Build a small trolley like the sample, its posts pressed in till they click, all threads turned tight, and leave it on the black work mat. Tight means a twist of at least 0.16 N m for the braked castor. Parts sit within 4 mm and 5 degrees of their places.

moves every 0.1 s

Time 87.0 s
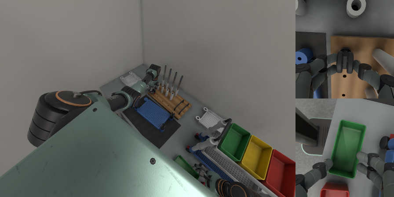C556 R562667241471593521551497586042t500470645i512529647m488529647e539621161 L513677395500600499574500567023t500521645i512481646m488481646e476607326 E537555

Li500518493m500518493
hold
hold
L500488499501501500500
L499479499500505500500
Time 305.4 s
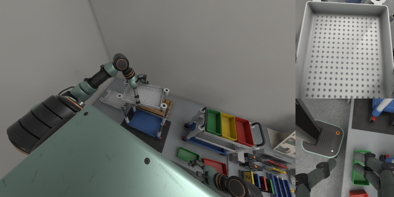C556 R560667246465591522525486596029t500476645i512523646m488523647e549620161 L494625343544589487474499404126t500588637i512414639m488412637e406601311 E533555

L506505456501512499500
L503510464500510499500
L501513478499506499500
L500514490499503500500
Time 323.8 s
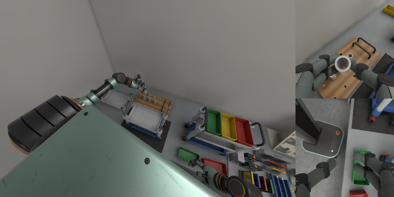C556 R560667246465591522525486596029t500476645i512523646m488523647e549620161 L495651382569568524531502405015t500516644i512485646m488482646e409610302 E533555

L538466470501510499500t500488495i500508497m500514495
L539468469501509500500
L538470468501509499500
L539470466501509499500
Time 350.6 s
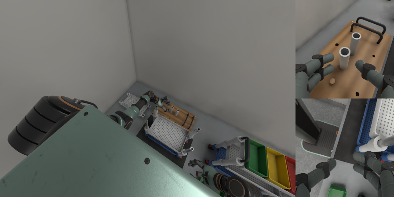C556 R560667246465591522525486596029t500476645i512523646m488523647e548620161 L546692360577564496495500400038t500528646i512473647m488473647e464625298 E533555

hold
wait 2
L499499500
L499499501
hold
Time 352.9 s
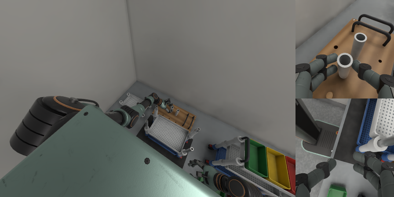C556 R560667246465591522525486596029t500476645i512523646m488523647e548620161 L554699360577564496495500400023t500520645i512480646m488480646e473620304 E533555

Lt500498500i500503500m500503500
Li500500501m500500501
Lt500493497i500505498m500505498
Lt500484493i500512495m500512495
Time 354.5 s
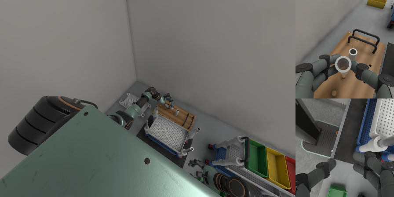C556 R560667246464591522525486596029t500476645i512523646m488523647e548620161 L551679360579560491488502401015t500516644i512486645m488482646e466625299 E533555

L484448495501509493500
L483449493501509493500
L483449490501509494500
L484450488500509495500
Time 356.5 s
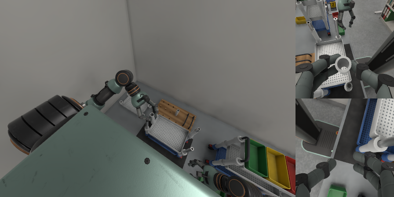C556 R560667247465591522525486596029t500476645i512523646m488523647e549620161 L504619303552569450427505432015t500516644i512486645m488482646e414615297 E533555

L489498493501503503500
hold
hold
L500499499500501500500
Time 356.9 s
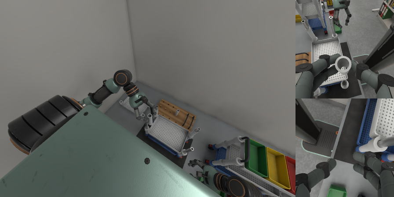C556 R560667246465591522525486596029t500476645i512523646m488523647e549620161 L502619302550570449426504433015t500516644i512486645m488482646e410612299 E533555

hold
hold
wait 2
L495503505503500503500
L490506509506499505500
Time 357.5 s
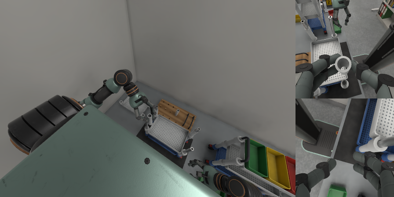C556 R560667247465591522525486596029t500476645i512523646m488523647e549620161 L502619303549571450425504433015t500516644i512486645m488482646e410613299 E533555

L489508510506499505500
L492509506504500504500
L496506503
L499502500
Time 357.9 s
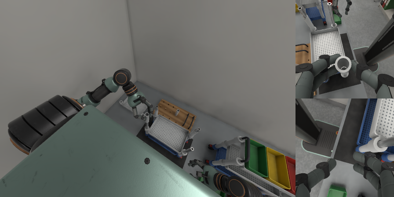C556 R560667246465591522525486596029t500476645i512523646m488523647e549620161 L498623306545577454426504433015t500516644i512486645m488482646e408610300 E533555

hold
hold
hold
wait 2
L501500499
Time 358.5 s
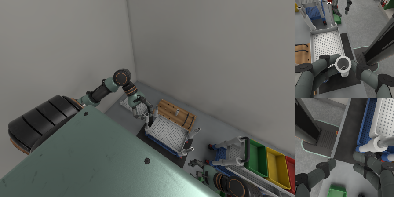C556 R560667246465591522525486596029t500476645i512523646m488523647e549620161 L498623306545577454426504433015t500516644i512486645m488482646e408610300 E533555

hold
hold
hold
hold
L499501499
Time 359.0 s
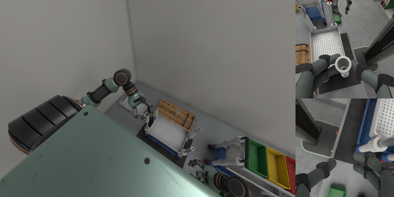C556 R560667246465591522525486596029t500476645i512523646m488523647e549620161 L499623306545577454426504433015t500516644i512486645m488482646e408611300 E533555

L499503499
L500505499
L500505499
L500505499
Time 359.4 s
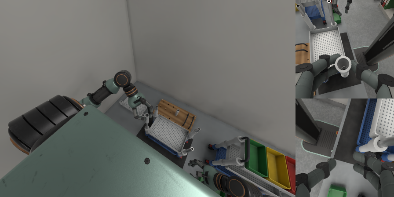C556 R560667246465591522525486596029t500476645i512523646m488523647e549620161 L498625306545577454425504433015t500516644i512486645m488482646e408612298 E533555

L500504499
L500502499
Lt500483493i500510497m500517493
hold
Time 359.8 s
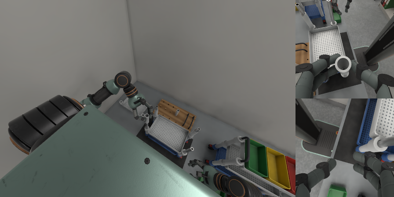C556 R560667247465591522525486596029t500476645i512523646m488523647e549620161 L498626306545577454425504433015t500515644i512486645m488482646e409612297 E533555

hold
L500510499
L500520499
L500527499
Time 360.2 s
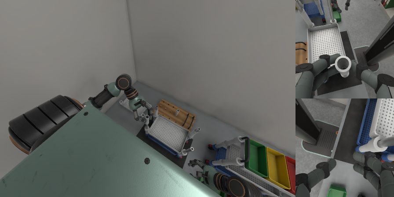C556 R560667246465591522525486596029t500476645i512523646m488523647e549620161 L499631306545577454426504433015t500515644i512486646m488482646e410614294 E533555

L500528499
L500529499
L500530499
L500530499
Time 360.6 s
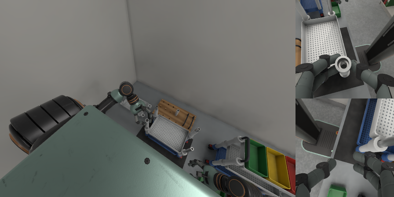C556 R560667247465591522525486596029t500476645i512523646m488523647e549620161 L499642306545577454425504433015t500515644i512486646m488482646e413620285 E533555

L500529499
L500525499
L500522499
L500513499
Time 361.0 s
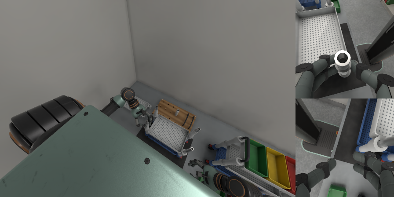C556 R560667247465591522525486596029t500476645i512523646m488523647e549620161 L498653306545577454425504433014t500515644i512486646m488482646e417623278 E533555

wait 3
Lt500491497i500505498m500509497
Lt500501500i500501500m500501500
L500499500t500501500i500498500m500499500
Lt500502500i500497500m500497500
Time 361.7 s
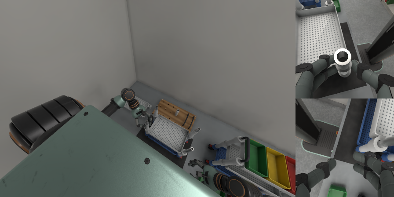C556 R560667247465591522525486596029t500476645i512523646m488523647e549620161 L499655306545577454426504433018t500518645i512484646m488481646e417623277 E533555

Lt500503500i500496500m500496500
Lt500508500i500490500m500492500
Lt500509500
Lt500507501m500496501
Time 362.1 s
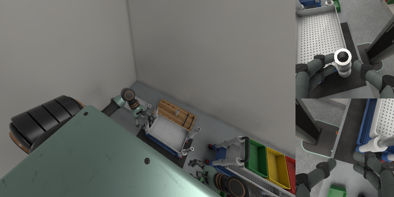C556 R560667247465591522525486596029t500476645i512523646m488523647e549620161 L498655306545577454426504433034t500525645i512476646m488474646e417623277 E533555

hold
Li500498501
Lt500501500
hold
L496497503
L490493509
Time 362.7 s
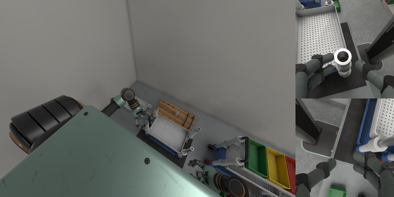C556 R560667247465591522525486596029t500476645i512523646m488523647e549620161 L498654306545577454426504433038t500528645i512473647m488473647e416623278 E533555

L483492520500497500500
L480495531499493499500
L481503540498488499500
L485512546498483498500
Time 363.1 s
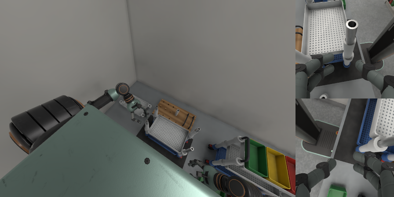C556 R560667247465591522525486596029t500476645i512523646m488523647e549620161 L491653318549576457432503427038t500528645i512473647m488473647e404611290 E533555

L490519547498480498500
L491523547498478498500
L492525546499478497500
L492525545500479497500
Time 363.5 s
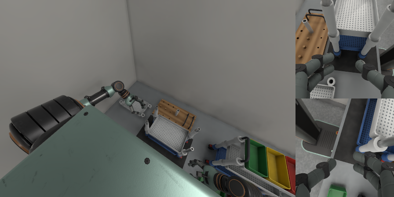C556 R560667246465591522525486596029t500476645i512523646m488523647e549620161 L487662338562573471456502410038t500528645i512473647m488473647e401608294 E533555

L492527546500478497500
L492527545499478497500
L492528545499478497500
L493527544500478497500
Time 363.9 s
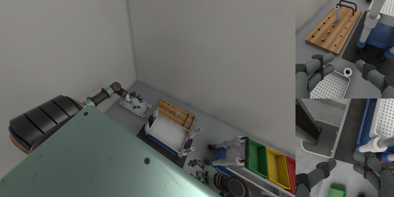C556 R560667246465591522525486596029t500476645i512523646m488523647e549620161 L484673358571570490485502401038t500528645i512473647m488473647e407612295 E533555

L493527544500478497500
L492527544500477497500
L492526543500477497500
L493524539500479497500
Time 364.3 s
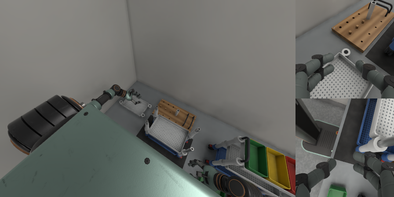C556 R560667246465591522525486596029t500476645i512523646m488523647e549620161 L481683374574567510512501401038t500528645i512473647m488473647e416616298 E533555

L494520534500481498500
L496515525500485499500
L497509516501491500500
L498504506501496500500
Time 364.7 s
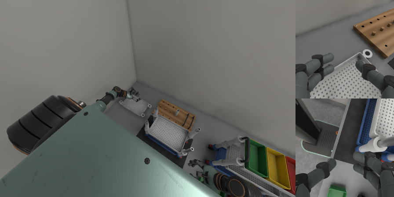C556 R560667246465591522525486596029t500476645i512523646m488523647e549620161 L479691388571564528536500407038t500528645i512473647m488473647e423618302 E533555

L499500501
hold
hold
hold
hold
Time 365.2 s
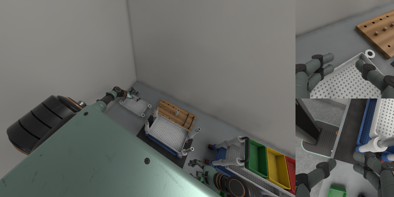C556 R560667246465591522525486596029t500476645i512523646m488523647e549620161 L479692389571564529537500407038t500528645i512473647m488473647e423618302 E533555

B498501494
B495503482
B491506468
B488508457
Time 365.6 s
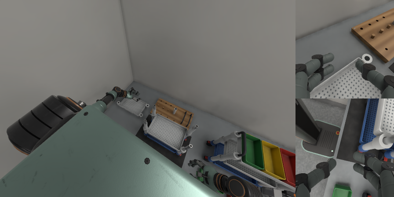C556 R560667246464591522525486596029t500476645i512523646m488523647e550620162 L478692388571564529537500407038t500528645i512473647m488473647e422618301 E533555

B485510446
B483512435
B481513427
B479514422
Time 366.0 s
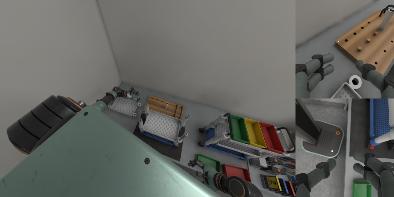C556 R560667246465591522525486596029t500476645i512523646m488523647e551620163 L479691389571564529537500407038t500528645i512473647m488473647e422618301 E533555

L500499499 B478515421
B478516417
B479515420
B480514423
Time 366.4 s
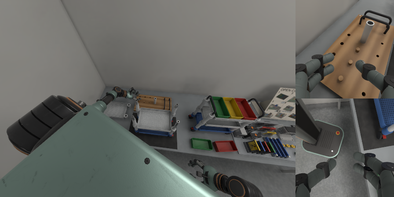C556 R560667247465591522525486596029t500476645i512523646m488523647e552620163 L479691389571564529537500407038t500528645i512473647m488473647e422618301 E533555

B481513431
B484511439
B486509448
B489507459
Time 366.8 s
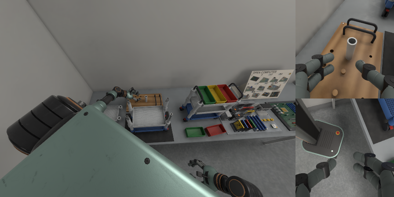C556 R560667247465591522525486596029t500476645i512523646m488523647e549620161 L479691389571564529537500407038t500528645i512473647m488473647e424618302 E533555

B492505471
B497503486
hold
hold
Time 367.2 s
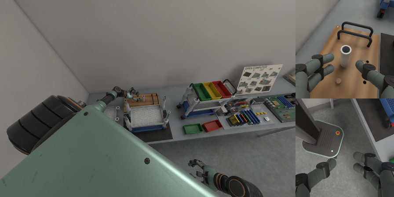C556 R560667247465591522525486596029t500476645i512523646m488523647e549620161 L479691389571564529537500407038t500528645i512473647m488473647e423618302 E533555

hold
hold
hold
hold
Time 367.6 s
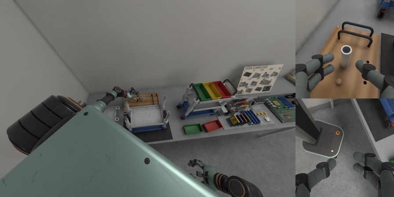C556 R560667246465591522525486596029t500476645i512523646m488523647e549620161 L479691389571564529537500407038t500528645i512473647m488473647e423618302 E533555

L502500498
L504501498500501500500
L504500499
L502499499
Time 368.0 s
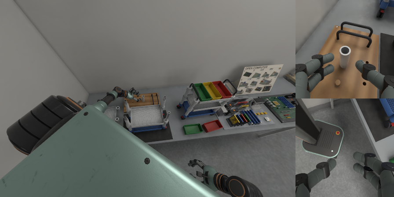C556 R560667246465591522525486596029t500476645i512523646m488523647e549620161 L480692388571564528537500407038t500528645i512473647m488473647e424618302 E533555

hold
hold
L505503501
L510508503
L514511505
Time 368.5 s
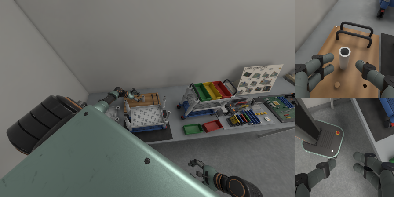C556 R560667247465591522525486596029t500476645i512523646m488523647e549620161 L482694389571564528536500407038t500528645i512473647m488473647e427619304 E533555

L514511505
L513510504
L510508503
L505505501
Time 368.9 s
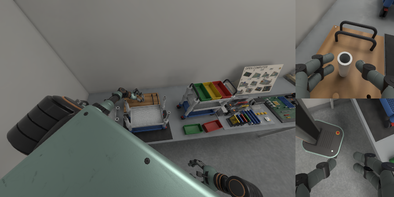C556 R560667246465591522525486596029t500476645i512523646m488523647e548620161 L487698391571564528536500407038t500528645i512473647m488473647e435619307 E533555

hold
hold
Lt500496500i500505500m500505500
Lt500488500i500512500m500512500
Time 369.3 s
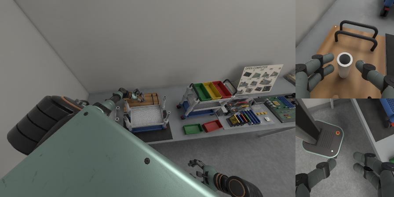C556 R560667246465591522525486596029t500476645i512523646m488523647e549620161 L488699391571564528536500407038t500528645i512473647m488473647e436619308 E533555

Lt500494500i500505500m500505500
Lt500494498i500506498m500506498
Lt500497500i500504499m500504499
Lt500495499i500505499m500505499
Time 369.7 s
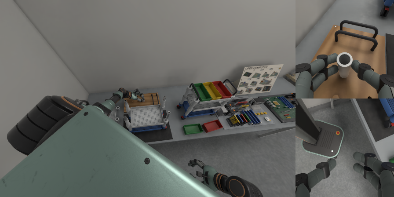C556 R560667246465591522525486596029t500476645i512523646m488523647e549620161 L488699391571564528536500407021t500519645i512482646m488482646e435619308 E533555

L500498499t500488496i500510497m500510497
Lt500480491i500515494m500516494
hold
Lt500481492i500515495m500516494
